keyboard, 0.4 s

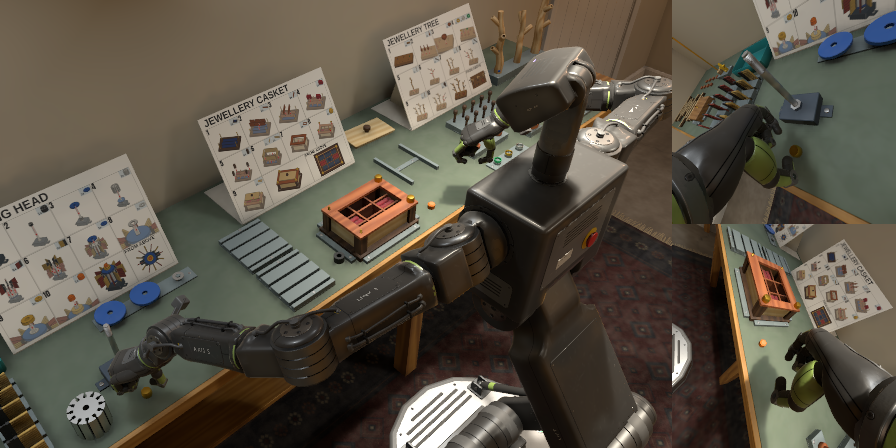R 356 996 1351, -2 100 1, -100 -1 -2, 16, tips 17 25 107, 17 69 108, 7 43 74, -10 40 66, -22 39 60. L -409 1085 726, 0 100 1, 99 0 -15, 23, tips 16 -20 106, 17 -73 107, 6 -44 74, -10 -40 66, -21 -39 60. Base. Camera 1125, -1 67 75, 100 1 0

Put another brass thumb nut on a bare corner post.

L> f6 s1 x1
